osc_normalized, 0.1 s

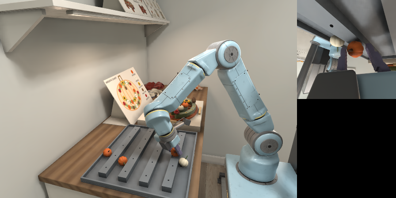R 387 184 916, -37 -24 -89, 82 -54 -20, 43. Base. Camera 291 802 1363, 30 -89 -34, -95 -31 -4

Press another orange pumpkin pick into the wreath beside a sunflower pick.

[-0.007, -0.007, -0.009, -0.056, -0.034, 0.155, -0.18, 0.000, 0.000, 0.000]
